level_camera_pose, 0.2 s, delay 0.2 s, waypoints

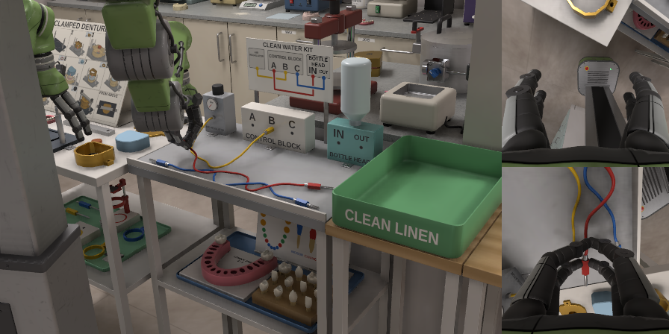R -193 559 1425, 3 100 -4, -76 0 -65, 0, tips 19 2 143, 18 10 148, -18 10 146, -18 -11 145. L -474 471 1301, 0 100 0, 97 0 -22, 126, tips 18 74 147, 18 -74 147, -18 -74 147, -18 74 147. Base. Camera 1459, -2 41 91, 100 5 0
R452640606503600496424500435000t500500500i500500500m500500500r500500500 L382618575500600500597500478126t500500500i500500500m500500500r500500500 B500500500

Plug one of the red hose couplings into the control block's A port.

R460636607502600492403500475000t500538465i500442435m500446444r500554446 L382618576500600500597500478126 B501500500
